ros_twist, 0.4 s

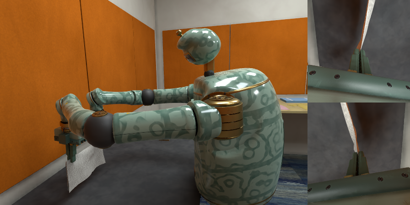R 608 -67 162, 9 -2 -100, 99 -11 9, 3. L 627 120 162, 9 -2 -100, -99 12 -10, 3. Base. Camera 171 787 493, 18 -97 -17, -98 -17 -5

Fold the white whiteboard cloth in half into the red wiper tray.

right_twist: {linear: {x: 0.072, y: -0.027, z: 0.072}, angular: {x: -0.02, y: -0.43, z: 0.10}}
right_gripper: {position: 0.005}
left_twist: {linear: {x: 0.051, y: -0.026, z: 0.072}, angular: {x: -0.04, y: -0.43, z: 0.12}}
left_gripper: {position: 0.005}
cmd_vel: {linear: {x: 0.000, y: 0.000}, angular: {z: 0.000}}
